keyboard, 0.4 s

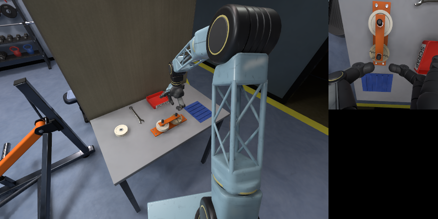R 71 640 711, 0 100 -1, -56 1 83, 34, tips 0 -34 157, 30 125 157, 0 24 160, -30 125 157. Camera 789, 0 69 73, 100 0 0

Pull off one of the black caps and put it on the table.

> x8 thumb 0 4 0 index 0 -1 1 middle 0 -2 -1 ring 0 -1 1
